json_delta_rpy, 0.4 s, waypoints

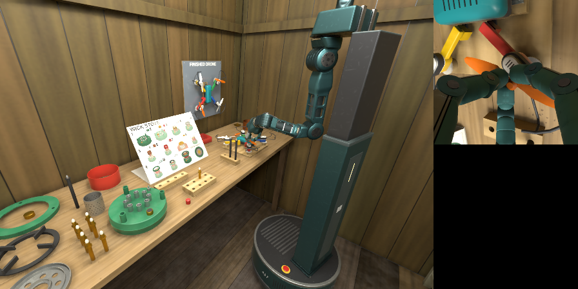R 357 136 898, 46 -18 -87, -81 33 -49, 6, tips 0 -6 151, 12 7 152, -13 7 152. Base. Camera -466 944 1352, 76 -51 -40, -56 -83 1

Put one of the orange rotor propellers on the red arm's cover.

{"arm": {"position": {"x": 0.5, "y": 1.9, "z": -11.8}, "rotation": {"roll": 3.3, "pitch": 1.8, "yaw": 0.1}, "grip": 0.00, "thumb": {"thumb_x": 0.0, "thumb_y": 1.5, "thumb_z": -1.3}, "index": {"index_x": -7.0, "index_y": -6.0, "index_z": -4.2}, "middle": {"middle_x": 7.0, "middle_y": -7.0, "middle_z": -4.7}}}
